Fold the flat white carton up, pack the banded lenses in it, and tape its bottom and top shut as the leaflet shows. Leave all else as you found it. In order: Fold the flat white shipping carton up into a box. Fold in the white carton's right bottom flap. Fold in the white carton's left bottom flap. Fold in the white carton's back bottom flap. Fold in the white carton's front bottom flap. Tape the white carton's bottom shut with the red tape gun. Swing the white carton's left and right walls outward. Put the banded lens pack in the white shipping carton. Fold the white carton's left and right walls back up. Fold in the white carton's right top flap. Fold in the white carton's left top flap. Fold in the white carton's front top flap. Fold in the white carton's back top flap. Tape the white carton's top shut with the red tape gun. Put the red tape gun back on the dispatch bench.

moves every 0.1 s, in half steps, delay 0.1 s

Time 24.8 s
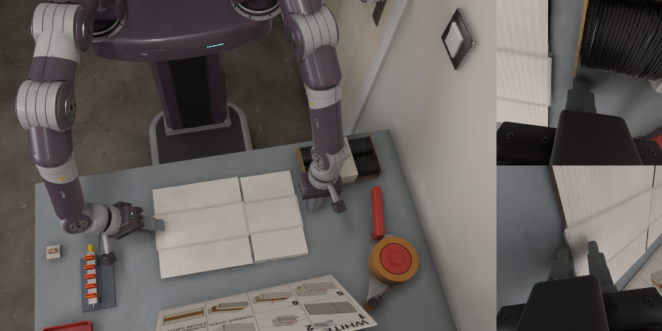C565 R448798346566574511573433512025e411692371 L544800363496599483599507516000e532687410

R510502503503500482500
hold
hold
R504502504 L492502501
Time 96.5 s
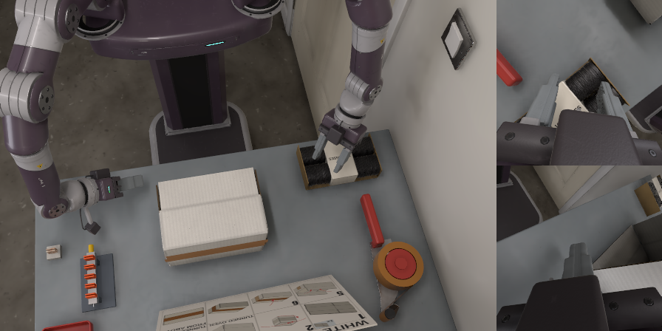C565 R436786374570557543570433476000e401689375 L552775383478588459418506557052e551658423

L539490540497434508500
L537498538495440508500
L526516526496458506500
L513532515500478504500
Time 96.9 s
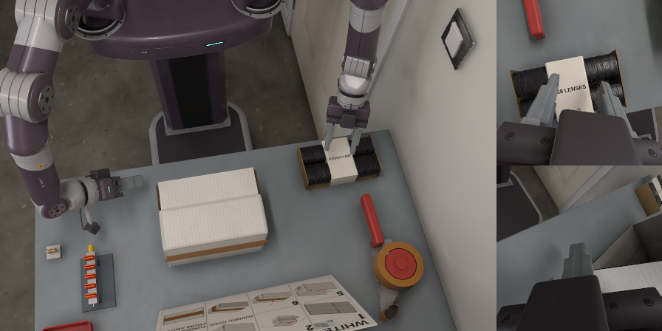C565 R436786374570557543570433476000e401689375 L560774391495587451401501513052e551656432

L504526506
L500510502
hold
hold
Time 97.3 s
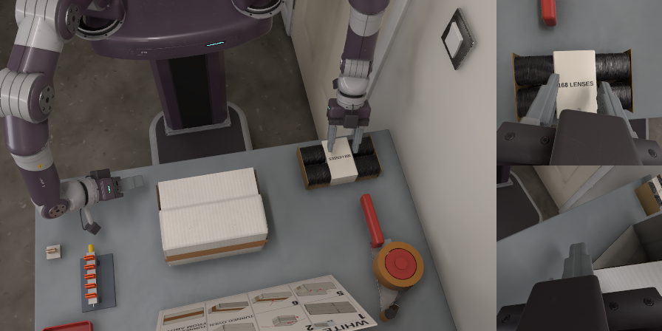C565 R436786374570557543570433476000e401689375 L562779393498587450400499503052e552661432

L498518498
L498536496
L498540496
L500530498
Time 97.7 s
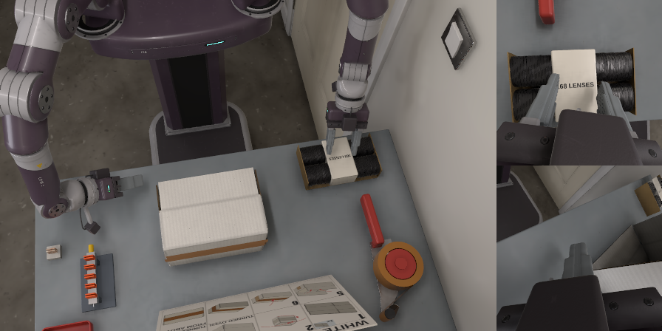C565 R436786374570557543570433476000e401689375 L562782392498587451400499503052e553664431

L498524502
L498518502
L498498502
hold
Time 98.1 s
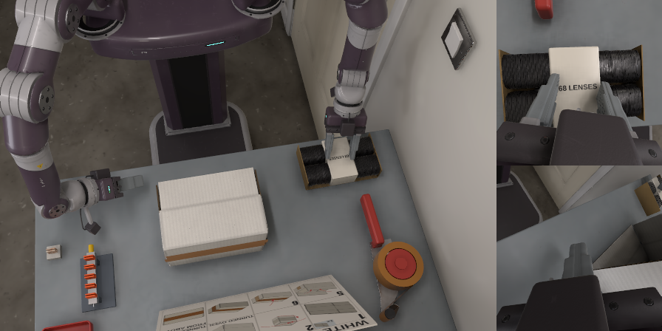C565 R436786374570557543570433476000e401689375 L562787392498587451400500503052e554668430

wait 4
L500500502
L500504502
L500506502
L496508502
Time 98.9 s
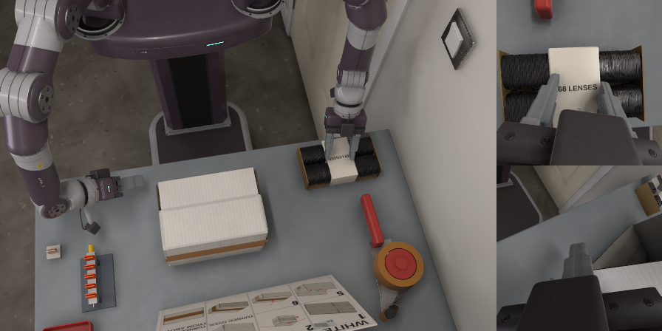C565 R436786374570557543570433476000e401689375 L562787392498587450400500503052e554669430

L478508507
L457510513
L435510520
L421510523
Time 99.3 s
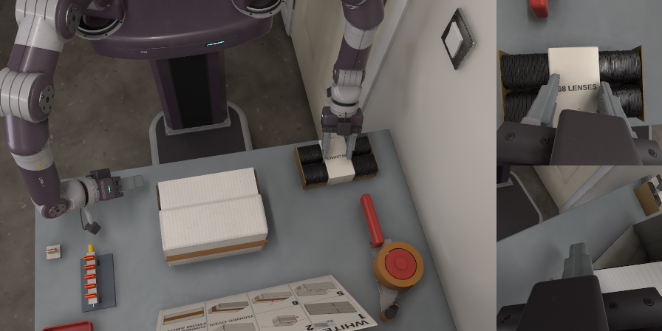C565 R436786374569557543570433476000e401689375 L559787393498586450400500503051e552669430

L415510524
L417510522
L419510513502502502500
L420510505
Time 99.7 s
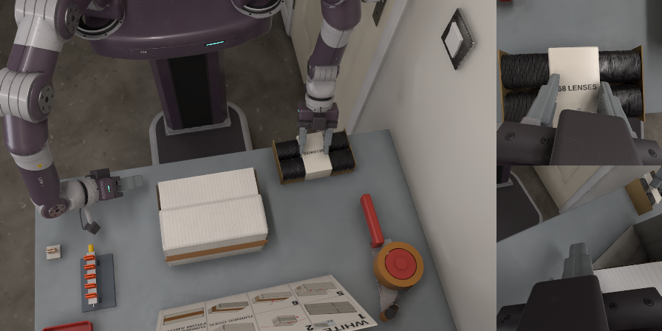C565 R436786374570557543570433476000e401689375 L543787396499586450400500502051e543668429

L428510501
L444510502
L466510502
hold
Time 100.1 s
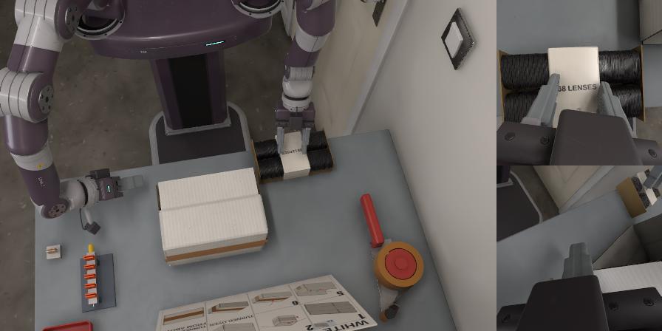C565 R436786374570557543570433476000e401689375 L530787396499587450400500503051e532668425

hold
hold
L472510500
L445510494
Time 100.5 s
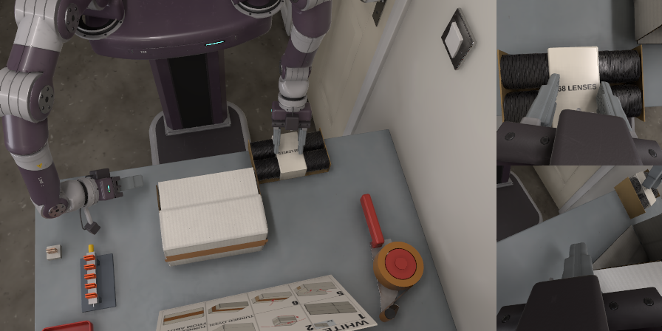C565 R436786374570557543570433476000e401689375 L529787396499587450400500503051e531668424

L421510489
L409510488
L403510488
L403510488
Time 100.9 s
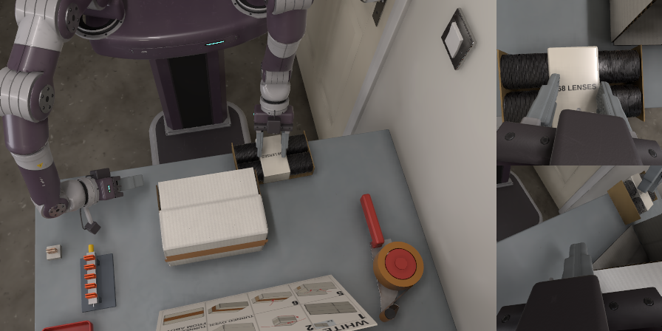C565 R436786374570557543570433476000e401689375 L516787394499587450400500502051e517668420

L405510488
L405510488
L405510486
L405510486
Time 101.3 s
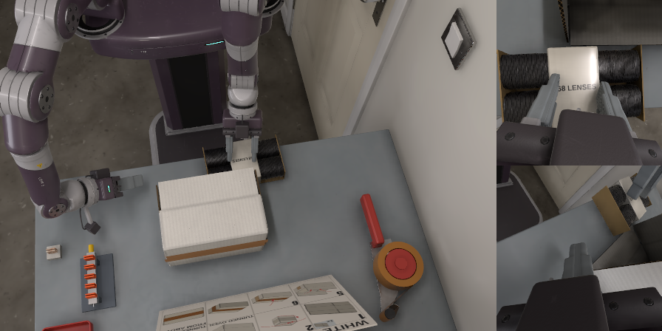C565 R436786374570557543570433477000e401689375 L497787390499587450400500502051e498668419

L405508486
L411508488
L423508489
L443508494
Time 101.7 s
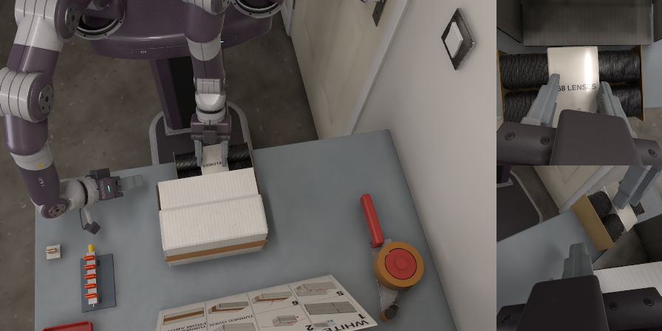C565 R436786374570557543570433476000e401689375 L478787387499587450400500502051e482668422

L468508498
L488508501
hold
L498508500500500502500
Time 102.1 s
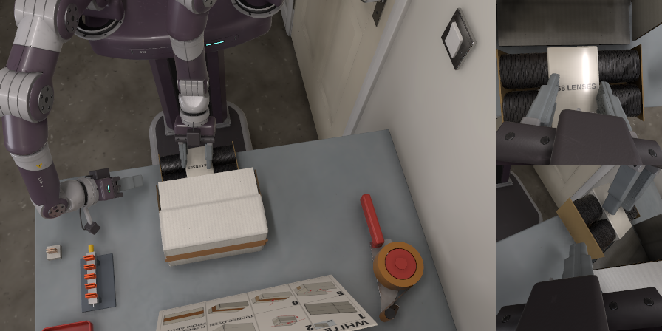C565 R436786374570557543570433476000e401689375 L470787386499587450400500503051e477668423

hold
hold
R516512503 L500486500
R530524504500498500500 L502466500502506502493
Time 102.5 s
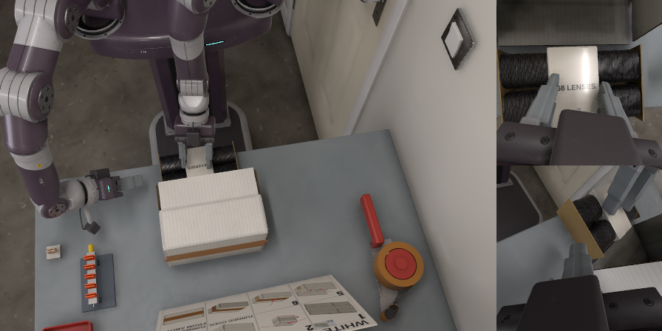C565 R436786374570557543570433476000e401689375 L470787386499587450400500502052e477669423

R530534506 L512466501502528500500
R522534507 L526482504504550496490
R512522505 L532496504504562494500
L534504504504564496493
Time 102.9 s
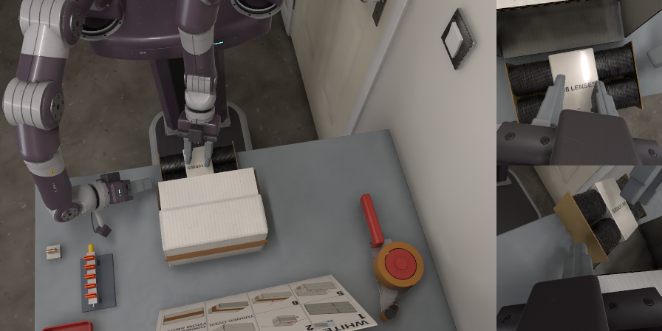C565 R441793374569557544570433477000e405695374 L472782386491588453402501521037e484663423

L532506502502566496500
L532506504498566498493
L532506504496566500500
L532506506494566500493
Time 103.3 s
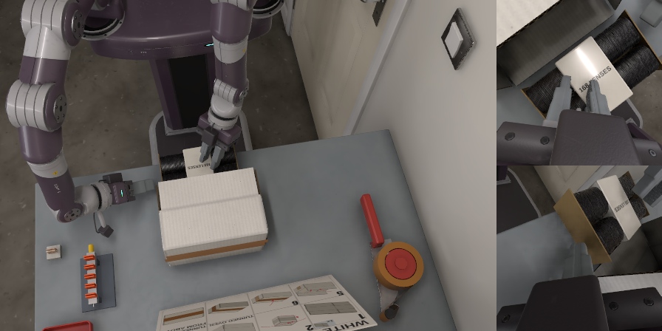C565 R441794374569557544570433477000e405696374 L479783386473589462423503563023e498663418

L532506504490566503500
L534506504486566505493
L534504506484566507500
L532504506482564507497
